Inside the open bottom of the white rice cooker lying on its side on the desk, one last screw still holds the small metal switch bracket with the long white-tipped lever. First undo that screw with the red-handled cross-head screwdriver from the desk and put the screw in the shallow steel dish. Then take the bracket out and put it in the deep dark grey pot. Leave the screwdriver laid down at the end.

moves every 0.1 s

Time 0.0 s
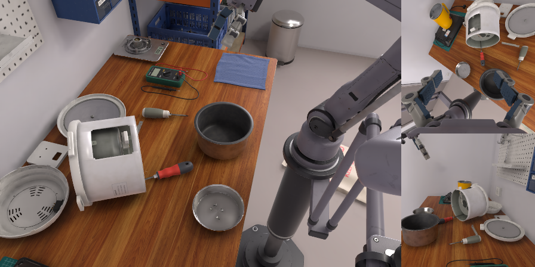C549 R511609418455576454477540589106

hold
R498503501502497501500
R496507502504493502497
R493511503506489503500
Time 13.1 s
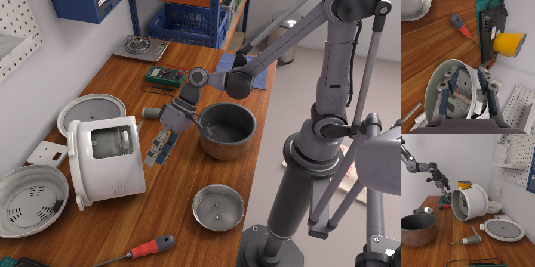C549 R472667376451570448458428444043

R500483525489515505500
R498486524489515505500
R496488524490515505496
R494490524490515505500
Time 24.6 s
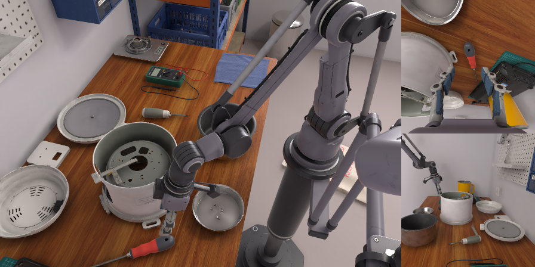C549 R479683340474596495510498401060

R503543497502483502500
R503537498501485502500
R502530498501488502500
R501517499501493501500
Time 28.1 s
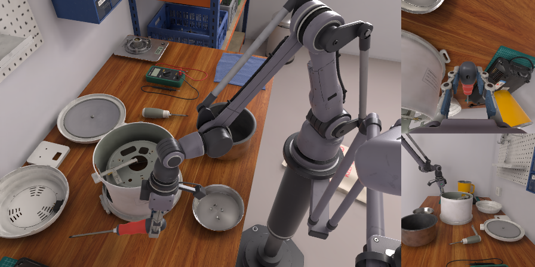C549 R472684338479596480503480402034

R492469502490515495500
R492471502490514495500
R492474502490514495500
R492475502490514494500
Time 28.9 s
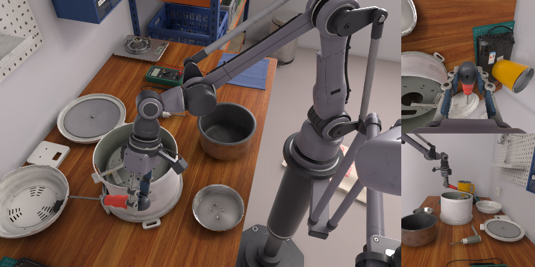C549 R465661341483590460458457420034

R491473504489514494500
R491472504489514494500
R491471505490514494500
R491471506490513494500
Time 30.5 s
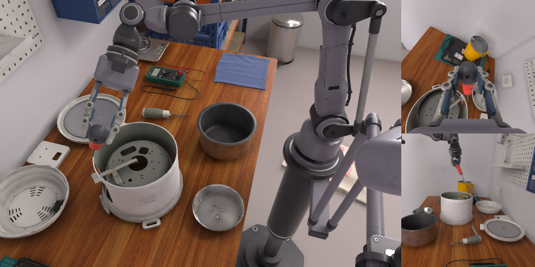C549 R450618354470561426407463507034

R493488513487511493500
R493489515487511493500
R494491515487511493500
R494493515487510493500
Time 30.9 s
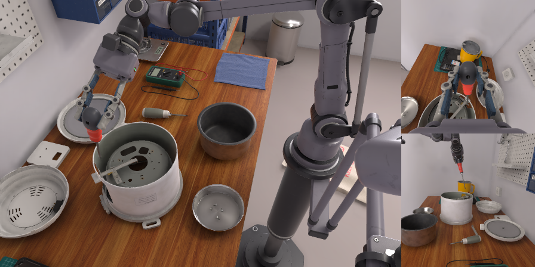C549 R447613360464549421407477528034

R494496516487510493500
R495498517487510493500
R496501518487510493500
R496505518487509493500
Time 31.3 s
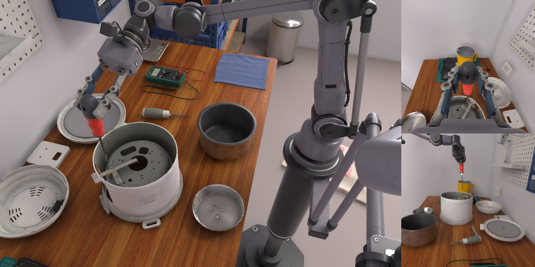C549 R445613368456538418411494545034

R497517512491506495500
R499528506495503498500
R500531502
R500526501
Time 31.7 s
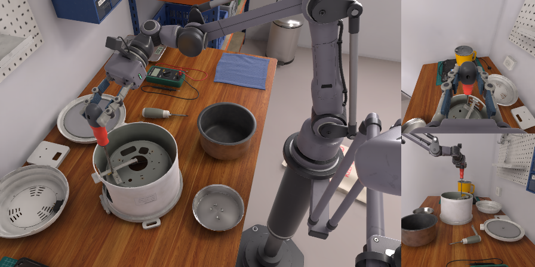C549 R444624370454533418413500549034

R500517500
hold
R500502500
hold
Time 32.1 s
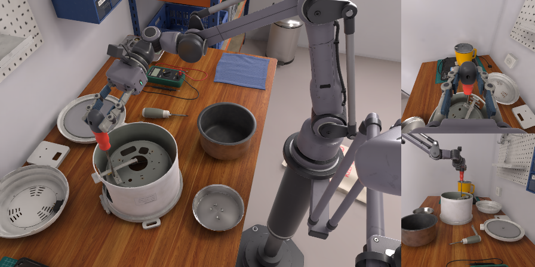C549 R444627370454533418413500549034

hold
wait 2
R504504499
R507508498
R506508498
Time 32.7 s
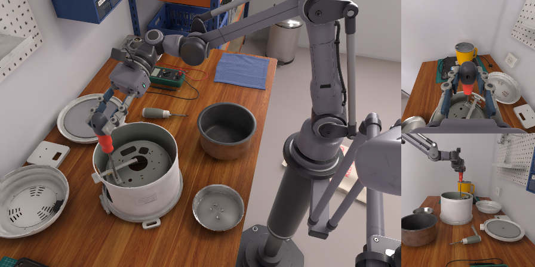C549 R446630370454533418413500549034

R502506499
R500505499500500499500
R500505500
R500506500
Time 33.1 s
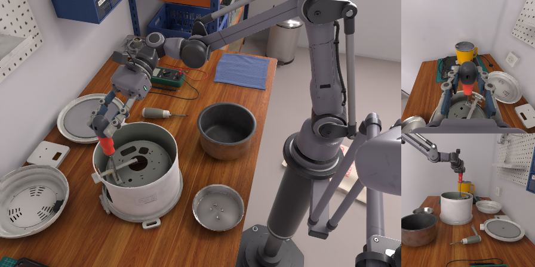C549 R446631370454533418413500549034

R500508500
hold
hold
R500508499508500495500
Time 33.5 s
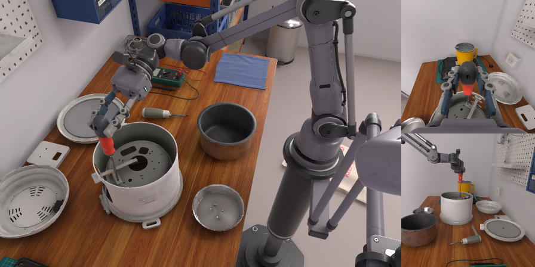C549 R446631370454532418413500549034

R500508499515500491500
R500508499519500489500
R500507500519500489500
R500507500518500489500
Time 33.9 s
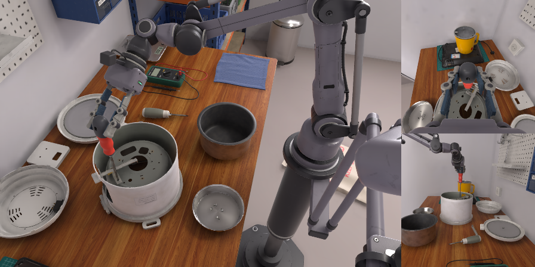C549 R446631369460557428413500549034

R500507499518500490500
R500507499518500489500
R500506500518500489500
R500506499518500489500
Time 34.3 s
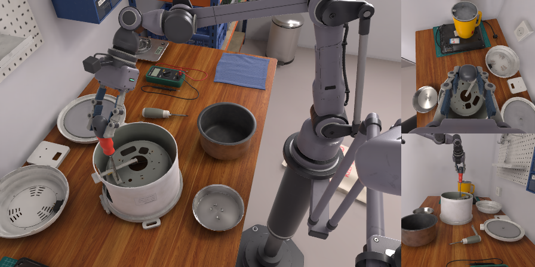C549 R446631369469577445413500549034

R500506499518500489500
R500506499518500489500
R500506500517500489500
R500506500517500489500
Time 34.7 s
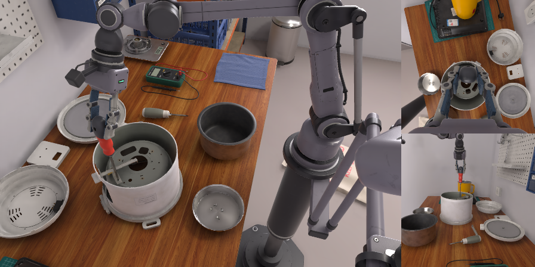C549 R446631369480592466413500549034

R500505499517500489500
R500505499517500489500
R500505499517500489500
R500505499517500489500
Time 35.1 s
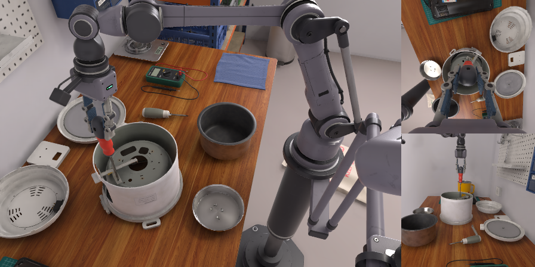C549 R445631369493599489413499549034

R500505499515500490500
R501505500510500493500
R501504500
hold
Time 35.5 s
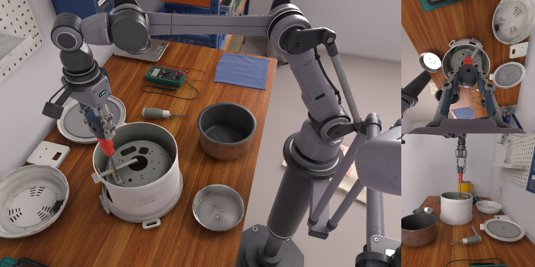C549 R445631369500600501413499549034

hold
R500504500500500498500
hold
R501504500
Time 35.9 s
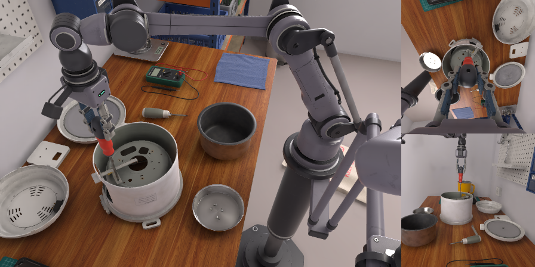C549 R445631369500600501413499549034

hold
hold
hold
R500508502499501499500
R499511504497502499500
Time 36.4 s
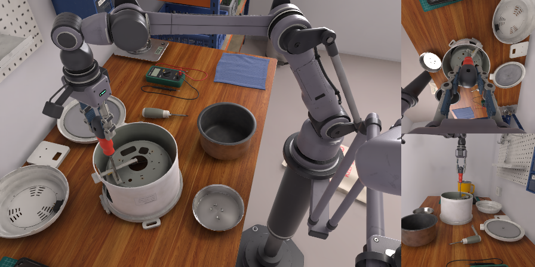C549 R445631369500600501413499550034

R498514504
R499516502499498499500
R499517501500486500500
R498518500500473500500
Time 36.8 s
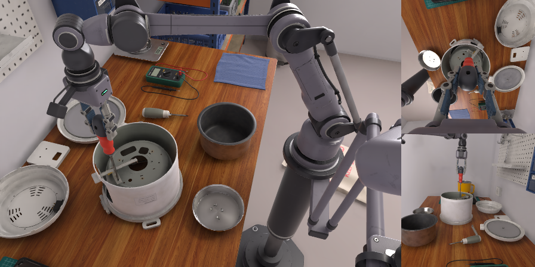C549 R445634370501600499408501539034

R500498500500506500500
hold
hold
hold
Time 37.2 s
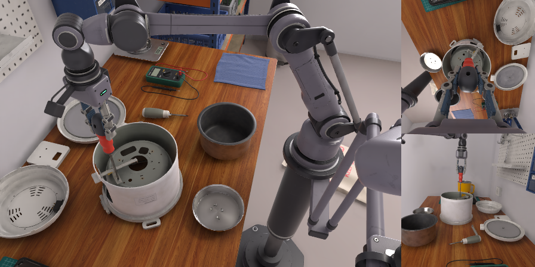C549 R445633370501600498413501549033

hold
R499499500500499499500
R498500500
R498501500
R499503500
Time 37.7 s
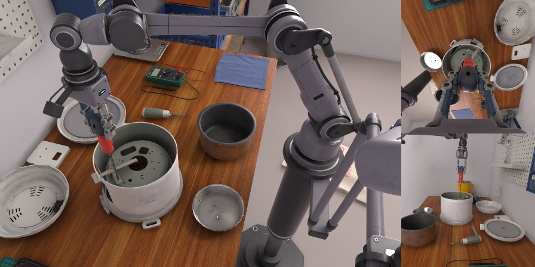C549 R445633370502600498412502548033

R499506500
R500508500
R500507500
hold
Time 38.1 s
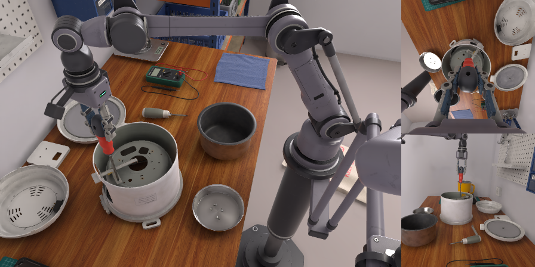C549 R445634370501600498412502548033

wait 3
R499509500
R499511500500497500500
R499512500500485500500
R499512500500472500500
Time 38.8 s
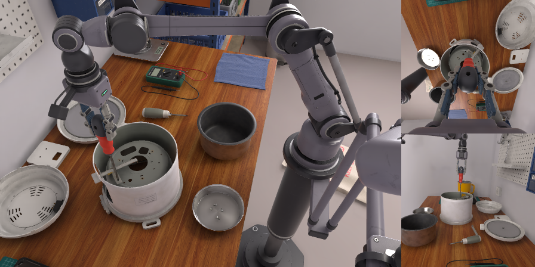C549 R445634370501600498406502535033

R498512500500465499500
R498512499500464500500
R499512499500463500500
R499511499500462500500
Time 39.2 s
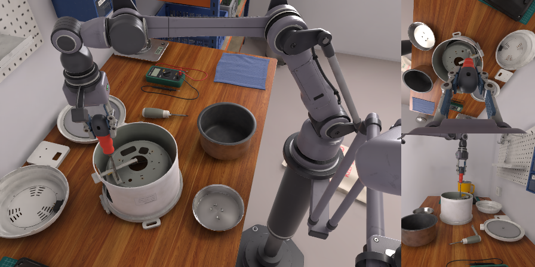C549 R445634370502600499401502485033

R499511499500462500500
R499511499500462500500
R499510499500462500500
R499511499500465500500
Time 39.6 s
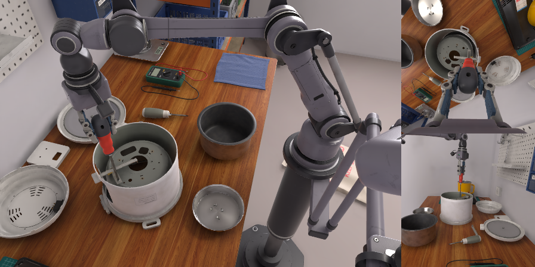C549 R445634370502600501422502437033

R499510500500478500500
hold
hold
R499510499
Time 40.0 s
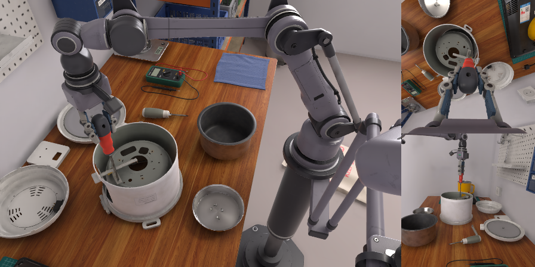C549 R445634370502600501431502428033

hold
hold
R499508499500476500500
R499505499500453500500
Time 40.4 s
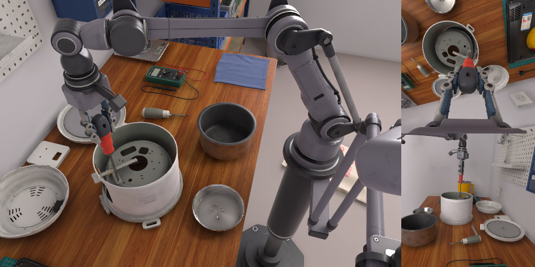C549 R445634370501600501449502414033

R499504499500443500500
R499504500500442500500
R500503500500441500500
R500502500500442500500
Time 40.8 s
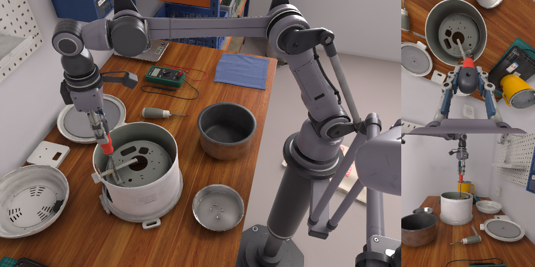C549 R445634370500600502531502405033

R500502499501442500500
R500502499501441500500
R500502500500441500500
R500502501500442500500
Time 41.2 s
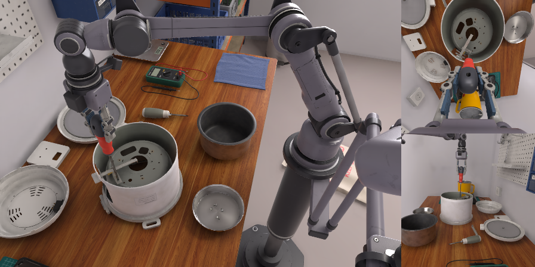C549 R445634370498600501592502460033

R500502500500442500500
R500502500501442500500
R500502500501442500500
R500502500500442500500
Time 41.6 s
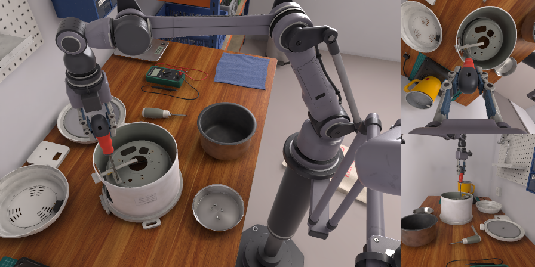C549 R445634370498600499590502543033

R500502501500442500500
R500502500500442501500
R500502500500443501500
R500502500501446500500
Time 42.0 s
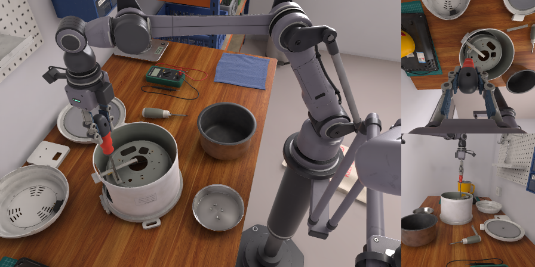C549 R445634370499600498528502596033

R500498500500465500500
R500495501500486500500
R502495500
R504497500
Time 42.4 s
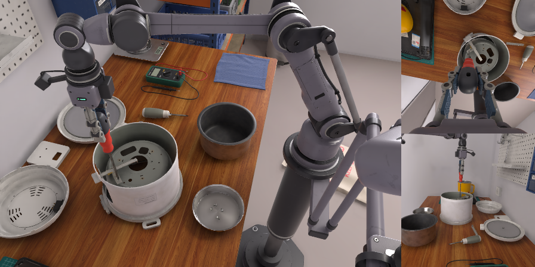C549 R445633370500600498507502600033

hold
R501499500
hold
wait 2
R498500499500524500500
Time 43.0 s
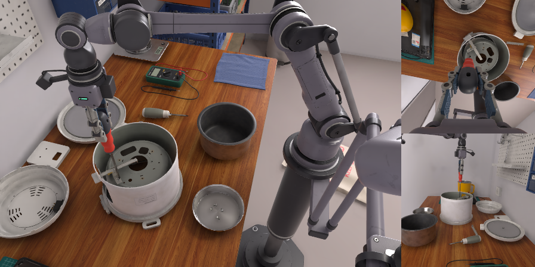C549 R446633370500600498507502600033

R497500499500547500500
R498500499501556500500
R499500500501557500500
R500500500500558500500
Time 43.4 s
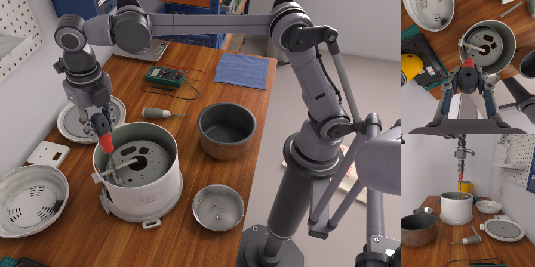C549 R445633369498600500574502567033

R500500500500557500500
R500500500500557500500
R500500499500557500500
R500500499500558500500
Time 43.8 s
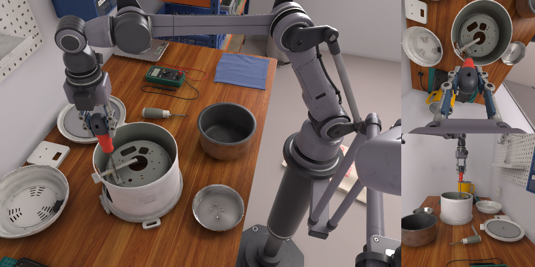C549 R445633369498600501599502489033

R500499500500558500500
R500499501499558500500
R500500500499558500500
R500500500500558499500
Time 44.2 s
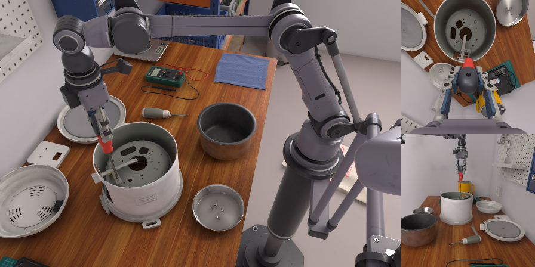C549 R445633369499600502556502417033

R500500500500557499500
R500500500500557500500
R500500500500558500500
R500500500500559500500
